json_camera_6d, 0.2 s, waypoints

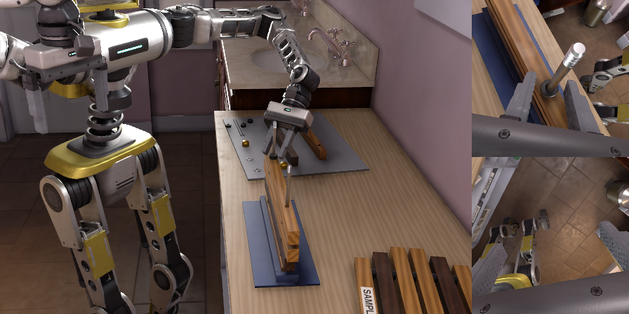R -270 -72 884, -1 89 46, -62 35 -70, 110. L 95 -13 1330, -40 90 -20, -84 -26 48, 34. Base. Camera 778, 1 -89 -46
{"right": {"position": [-0.270, -0.072, 0.884], "rotation": [0.784, 0.287, -0.550, -0.620, 0.355, -0.700], "gripper": 0.110}, "left": {"position": [0.095, -0.013, 1.330], "rotation": [-0.377, -0.360, -0.853, -0.838, -0.260, 0.480], "gripper": 0.034}, "base": [0.000, 0.000, 0.000]}

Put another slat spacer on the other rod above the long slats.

{"right": {"position": [-0.269, -0.072, 0.885], "rotation": [0.785, 0.287, -0.550, -0.620, 0.354, -0.700], "gripper": 0.110}, "left": {"position": [0.105, -0.031, 1.343], "rotation": [-0.375, -0.358, -0.855, -0.842, -0.255, 0.475], "gripper": 0.030}, "base": [0.000, 0.000, 0.000]}
